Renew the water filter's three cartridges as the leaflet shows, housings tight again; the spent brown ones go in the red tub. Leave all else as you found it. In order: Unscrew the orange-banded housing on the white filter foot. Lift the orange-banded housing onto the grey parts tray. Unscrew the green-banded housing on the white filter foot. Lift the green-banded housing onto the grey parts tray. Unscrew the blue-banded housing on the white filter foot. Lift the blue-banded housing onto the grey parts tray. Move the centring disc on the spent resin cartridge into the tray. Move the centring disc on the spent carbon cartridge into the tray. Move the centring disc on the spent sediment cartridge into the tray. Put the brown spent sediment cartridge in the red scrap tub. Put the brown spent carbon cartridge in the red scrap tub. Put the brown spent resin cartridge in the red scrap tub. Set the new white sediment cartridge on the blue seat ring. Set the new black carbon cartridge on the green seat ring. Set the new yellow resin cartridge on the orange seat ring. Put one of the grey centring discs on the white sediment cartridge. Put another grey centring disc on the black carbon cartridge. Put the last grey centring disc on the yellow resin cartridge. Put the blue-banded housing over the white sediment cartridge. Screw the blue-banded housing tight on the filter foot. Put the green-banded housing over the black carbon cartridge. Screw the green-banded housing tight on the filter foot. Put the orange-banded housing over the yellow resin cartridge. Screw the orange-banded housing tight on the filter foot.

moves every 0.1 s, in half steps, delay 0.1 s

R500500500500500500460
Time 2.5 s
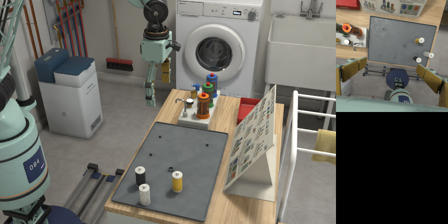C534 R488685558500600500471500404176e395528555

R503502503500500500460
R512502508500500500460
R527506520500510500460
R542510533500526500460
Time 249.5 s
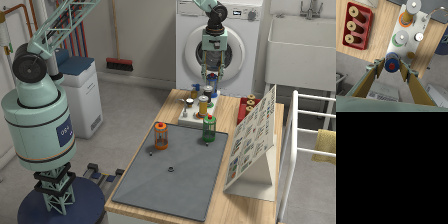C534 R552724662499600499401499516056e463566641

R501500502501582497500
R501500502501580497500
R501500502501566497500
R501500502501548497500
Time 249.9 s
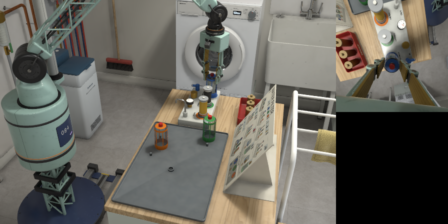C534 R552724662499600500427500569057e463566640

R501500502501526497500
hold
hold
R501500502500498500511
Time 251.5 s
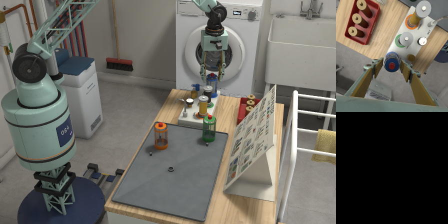C534 R552724662500600501401500486068e463565640

R500500500499418498500
R500500500498418501500
R500500500498418501500
R500500500500420500500
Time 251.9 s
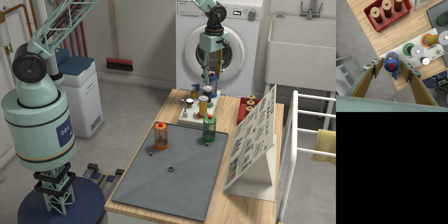C534 R552724662500600500426500432068e463565640

R498500501500420500500
R500500500500418500500
R500500500500418500500
R500500500500418500500
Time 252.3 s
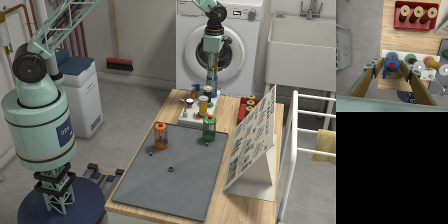C534 R552724662500600500476500403068e463566640

R500500500500418500500
R500500500500418500500
R500500500499418498500
R500500500499418498500
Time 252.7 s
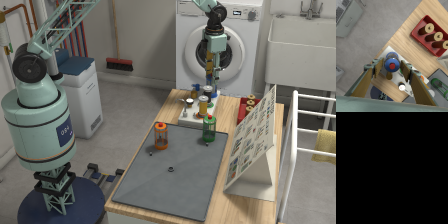C534 R552724662500600500535500406068e463566640

R500500500500418500500
R502500499498418501500
R500500500498420501500
R498498501500420500500
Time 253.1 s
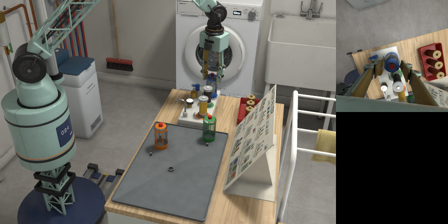C534 R552724662500600500582500443068e463566640

R500500500500418500500
R502502499500418500500
R501500502500420500500
R500498500500434500500
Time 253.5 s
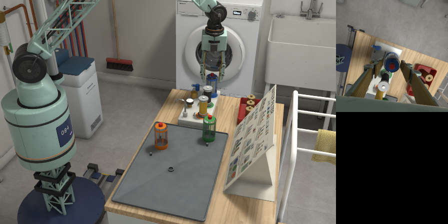C534 R552724662500600500600500498068e463566640

R500500500500452500480
R500500500500474500500
hold
R500500500499514498500
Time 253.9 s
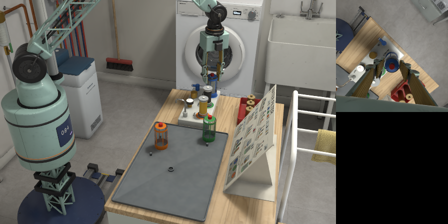C534 R552724662500600500594500534057e463566640

R500500500500534500500
R500500500500556500500
R500500500502572499500
R500500500500580500500
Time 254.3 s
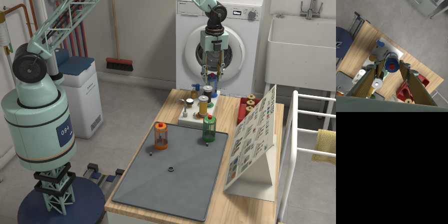C534 R552724662500600500599500513056e463566641

R500500500500582500500
R500500500500580500500
R500500500500580500500
R500500500500580500500
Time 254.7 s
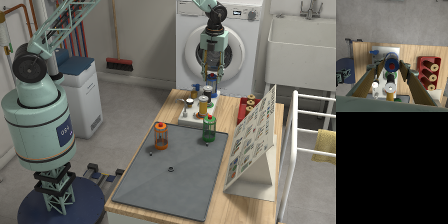C534 R552724662500600500590500457056e463566641

R500500500500580500500
R498500501500580500500
R498500501500580500500
R498500501500580500500
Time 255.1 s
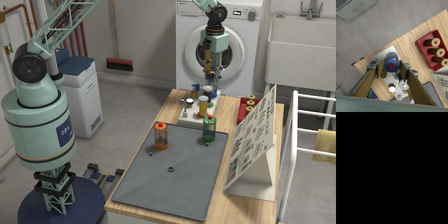C534 R552724662500600500552500414056e463566641

R498500501500580500500
R498500501500580500500
R498500501500580500500
R498500501500580500500
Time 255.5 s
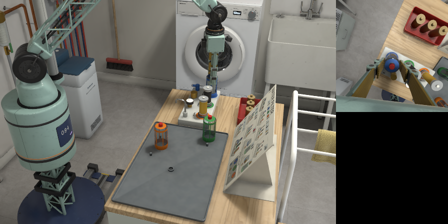C534 R552724662500600500496500400056e463566640

R498500501502580499500
R498500501502580499500
R498500501500580500500
R498500501502580499500
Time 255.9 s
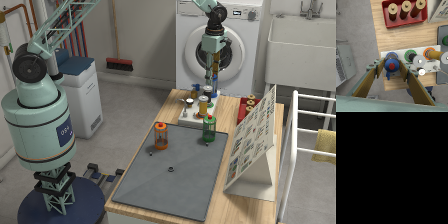C534 R552724662500600500442500419056e463566640

R498500501502580499500
R498500501502580499500
R499500503502580499500
R499500503502580499500
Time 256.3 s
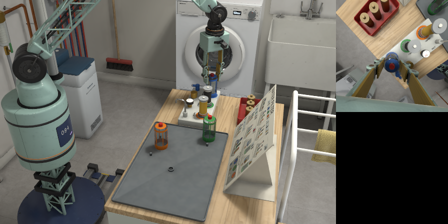C534 R552724662500600500407500464056e463566640

R499500503502580499500
R500500500502580499500
R500500500502580499500
R501500502502574499500
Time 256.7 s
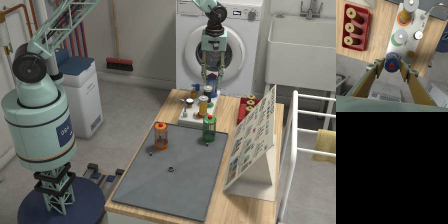C534 R552724662500600500402500521056e463566640

R501500502500564500500
R501500502500554500500
R501500502500548500500
R501500502500540500500
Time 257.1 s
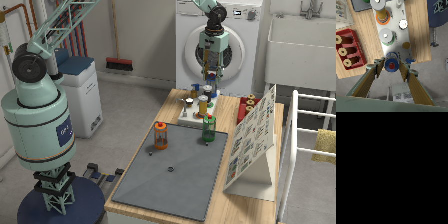C534 R552724662500600500422500563056e463566640

R501500502500534500500
R501500502500528500500
R500500500500524500500
R498500501500516500500
